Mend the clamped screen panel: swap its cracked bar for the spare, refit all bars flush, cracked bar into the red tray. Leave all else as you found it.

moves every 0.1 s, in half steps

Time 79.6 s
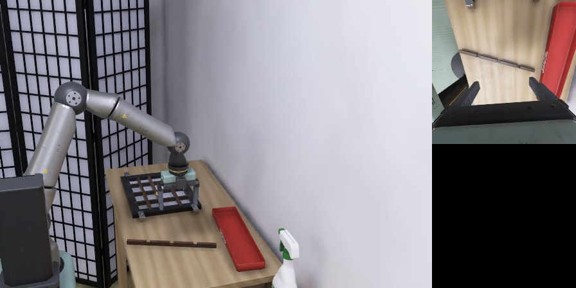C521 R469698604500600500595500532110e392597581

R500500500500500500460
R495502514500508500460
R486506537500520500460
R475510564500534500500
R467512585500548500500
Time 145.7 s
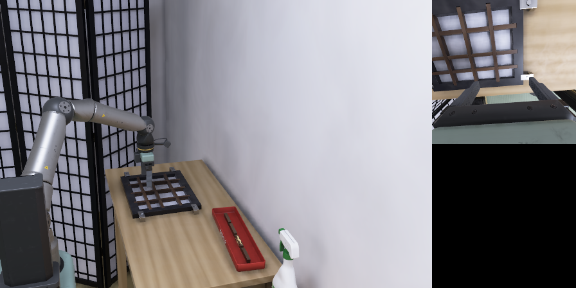C521 R431707674500600500532500405110e369619616

R495484489e489492495
hold
hold
hold
hold
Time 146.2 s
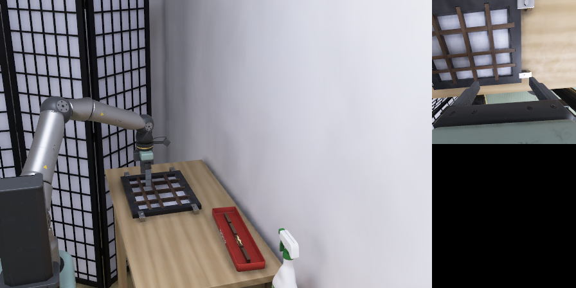C521 R431706673500600500532500405110e367618615

hold
hold
hold
hold
hold
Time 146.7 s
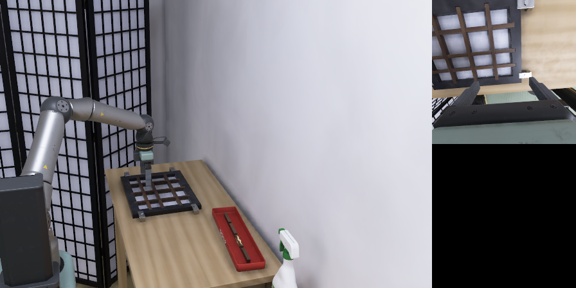C521 R431706673500600500532500405110e367618616

done
